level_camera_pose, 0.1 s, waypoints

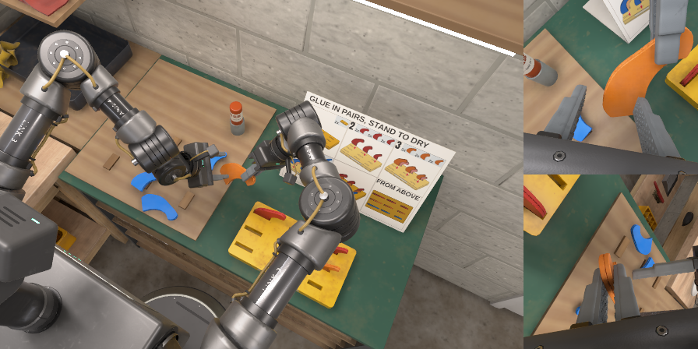R -30 937 457, -64 75 -18, -64 -65 -41, 9. L -102 936 489, 54 74 39, 15 37 -92, 52. Base. Camera 1116, 1 90 44, 100 -1 0
R492734364436575482436435459009 L475734372554574539515537408052 B500500500

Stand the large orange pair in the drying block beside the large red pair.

R495735358446582481434445449008 L473737376546580538526529408052 B500500499
